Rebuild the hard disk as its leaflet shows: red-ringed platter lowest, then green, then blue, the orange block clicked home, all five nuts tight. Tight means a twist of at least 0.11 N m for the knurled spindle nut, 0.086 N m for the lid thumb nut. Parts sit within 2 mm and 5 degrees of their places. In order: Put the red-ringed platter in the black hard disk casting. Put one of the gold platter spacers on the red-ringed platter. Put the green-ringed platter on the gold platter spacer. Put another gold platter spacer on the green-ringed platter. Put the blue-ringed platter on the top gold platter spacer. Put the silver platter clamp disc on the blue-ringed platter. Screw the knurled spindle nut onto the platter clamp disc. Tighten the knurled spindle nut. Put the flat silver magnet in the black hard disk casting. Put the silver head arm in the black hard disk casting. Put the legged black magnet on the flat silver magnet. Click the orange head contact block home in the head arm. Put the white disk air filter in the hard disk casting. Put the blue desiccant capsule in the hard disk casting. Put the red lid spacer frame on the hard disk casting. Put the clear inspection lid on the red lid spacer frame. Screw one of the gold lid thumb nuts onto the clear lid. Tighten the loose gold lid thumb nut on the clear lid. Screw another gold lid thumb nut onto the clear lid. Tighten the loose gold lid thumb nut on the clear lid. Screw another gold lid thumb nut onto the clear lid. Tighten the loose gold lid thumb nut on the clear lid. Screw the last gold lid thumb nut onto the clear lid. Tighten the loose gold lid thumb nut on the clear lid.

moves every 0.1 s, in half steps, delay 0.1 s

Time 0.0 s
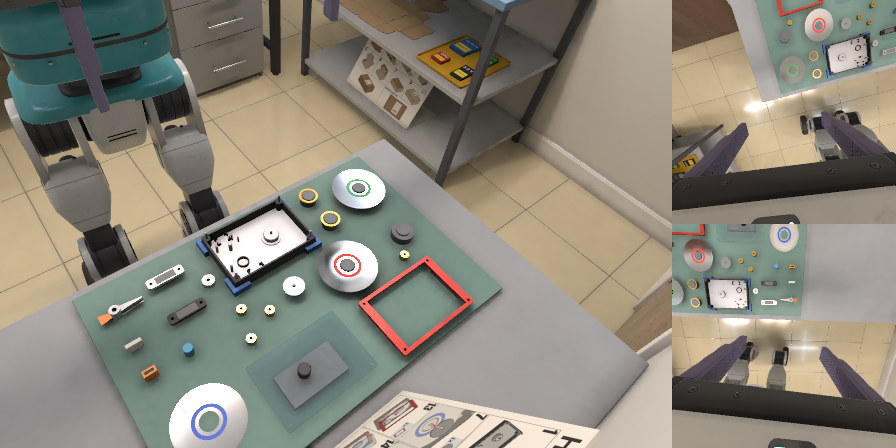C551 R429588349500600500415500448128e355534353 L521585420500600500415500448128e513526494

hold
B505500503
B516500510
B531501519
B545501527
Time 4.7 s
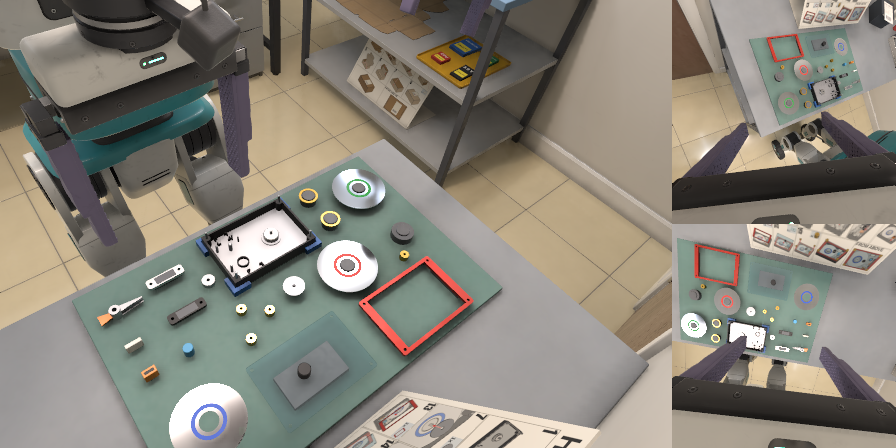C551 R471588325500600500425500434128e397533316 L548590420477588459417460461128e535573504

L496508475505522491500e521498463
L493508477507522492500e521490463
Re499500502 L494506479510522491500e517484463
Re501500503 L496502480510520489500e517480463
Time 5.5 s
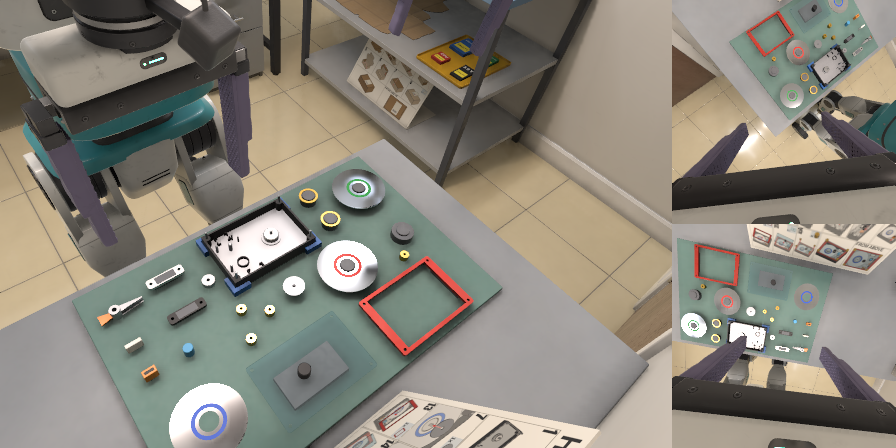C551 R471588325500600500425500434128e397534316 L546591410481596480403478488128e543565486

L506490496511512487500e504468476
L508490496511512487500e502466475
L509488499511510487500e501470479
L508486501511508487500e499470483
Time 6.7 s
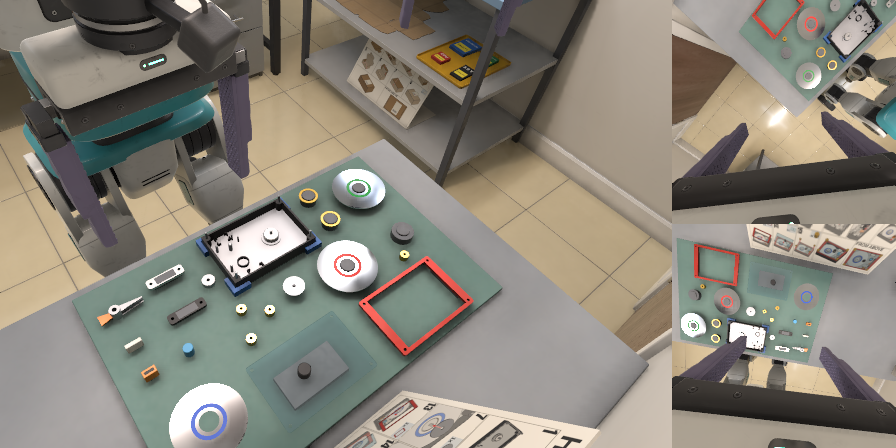C551 R471588325500600500425500434128e397534316 L550585411500600500400500500128e543551478

R503506484500508500477 L491518482500500500477e499492496
R505516466500516500500 L481538464e500490487
R506526445500524500500 L470554445500496500500
R509530431500530500500 L463566435500494500500
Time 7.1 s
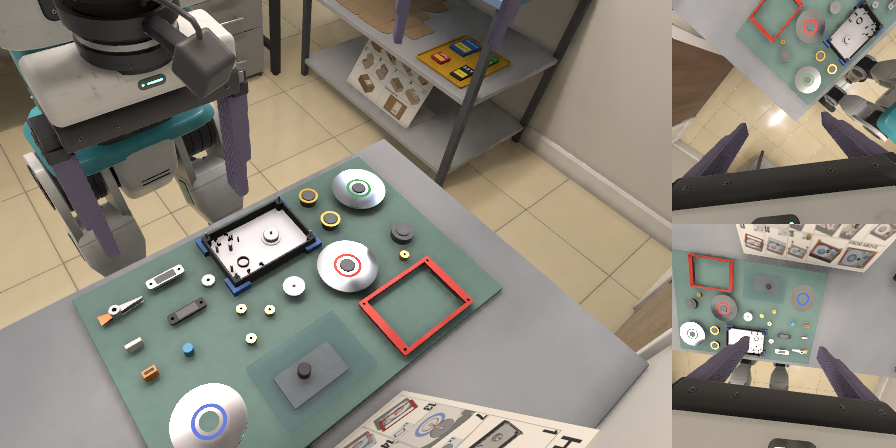C551 R471590320500600500420500440108e397534316 L547591405500600500400500499128e543550476

R510532425500534500500 L462572430498496499500
R508532427500532500500 L462574430498496499500
R507526437498528499500 L462572430497496501500
R507522449498524499500 L461572430497496501500e502510439
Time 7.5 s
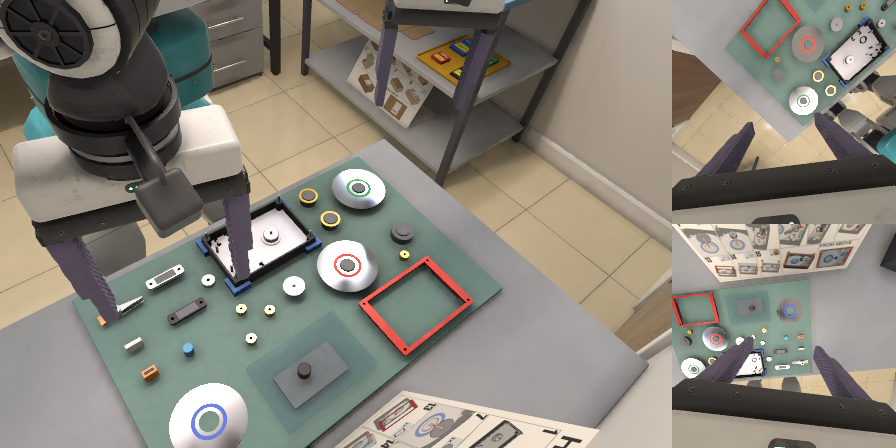C551 R474598303500600501407500464105e400540314 L538608388500600501400500495105e545553462

R505514466498516499500 L461572430498494499500
R503508480498508499500 L462570430498494499500
R502504488498504499500 L462572430497496501500
R502502494500502500500 L463572428497496501500
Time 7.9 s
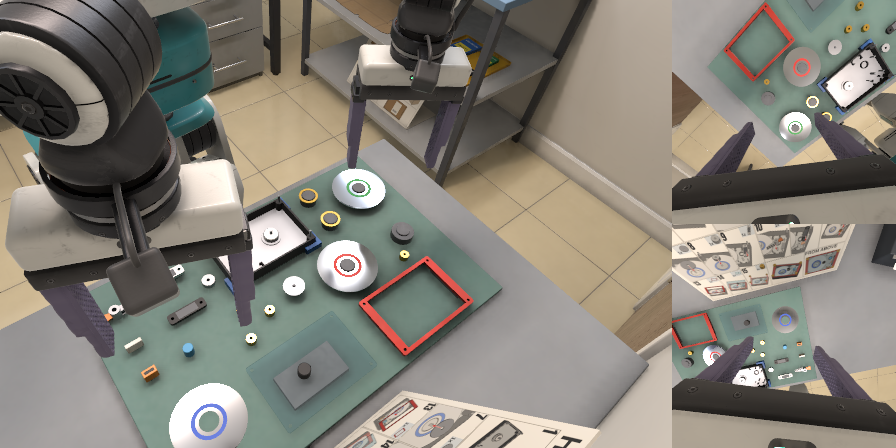C551 R474600298500600500404500472105e401541314 L531622375500600501400500491105e545555450

L461572428498494499500
L462570430498494499500
L467566436498496499500
L472560446498496499500
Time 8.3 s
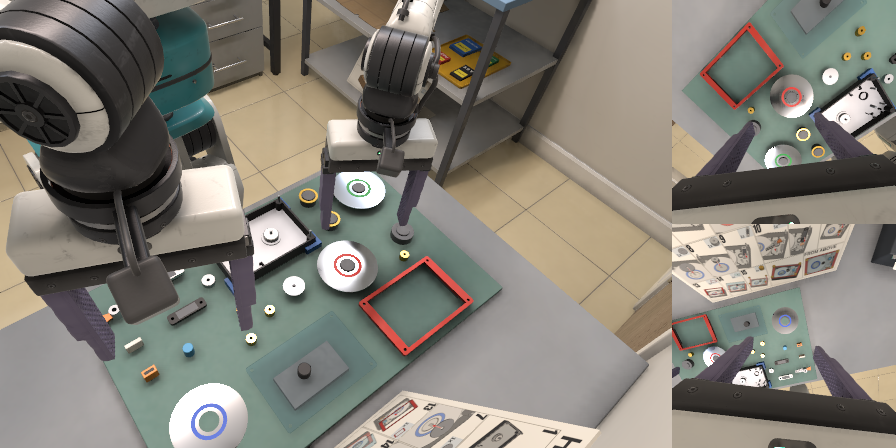C551 R474600297500600500404500472105e402542314 L522638359500600501401500487105e541562433

L481544464
L492526480
L498514493
L499508497
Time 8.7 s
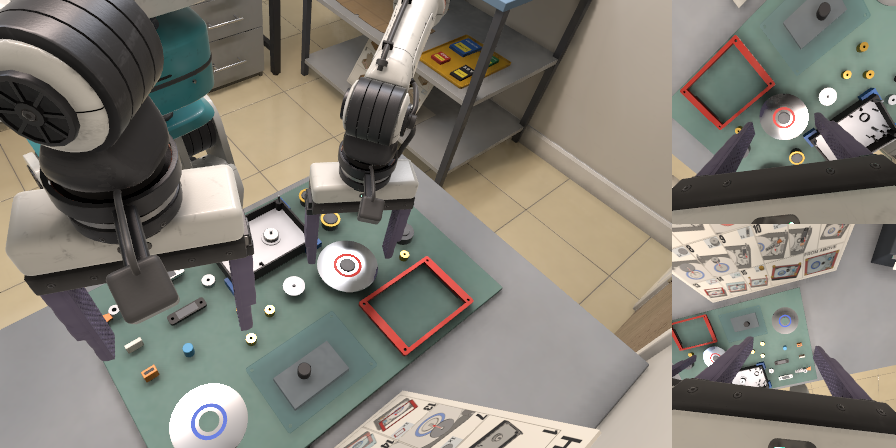C551 R475600297500600500404500472105e402542314 L519647352500600500401500486105e537568424

hold
hold
hold
L502512501
L503524499
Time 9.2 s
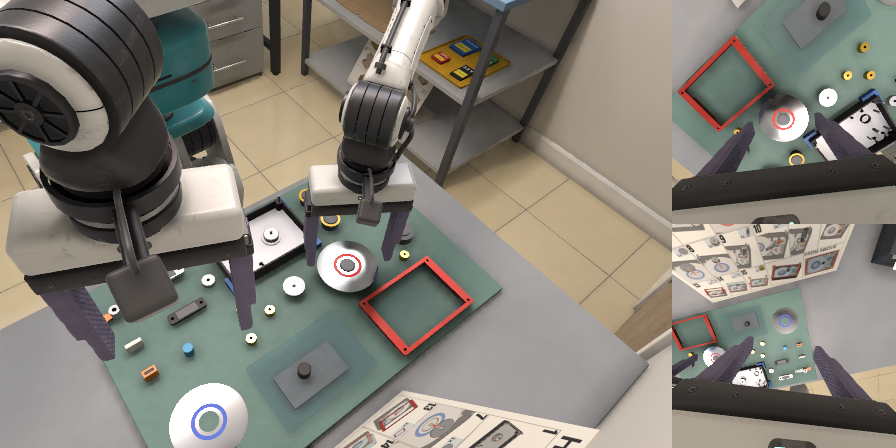C551 R475600297500600500404500472105e402542314 L519648352500600500401500486105e537569424

L502528501
L500522500
L500514500
L500508500
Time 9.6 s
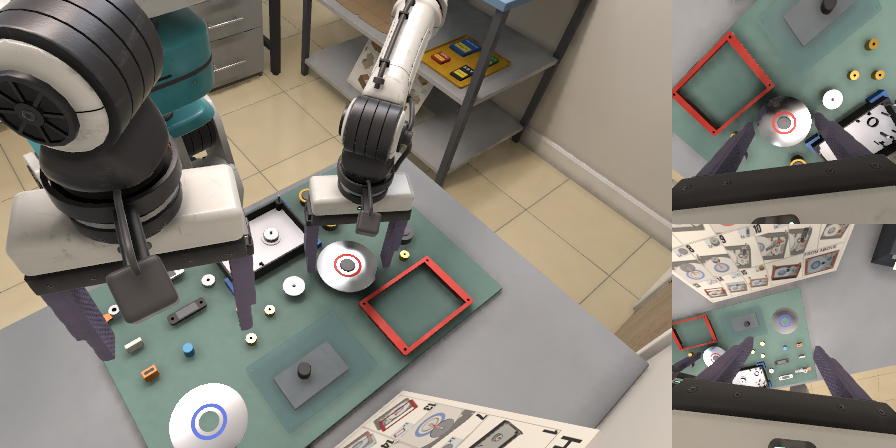C551 R474600297500600500404500472105e402542314 L519653352500600500401500486105e537571424

hold
hold
L500500500500500500477
hold
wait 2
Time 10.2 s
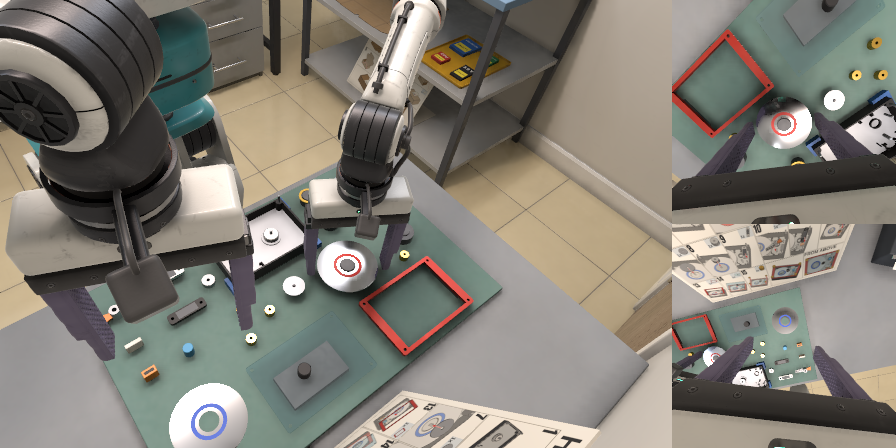C551 R474600297500600500404500472105e402542314 L519654352500600500401500486105e537572424

hold
hold
L500494500
L500474500
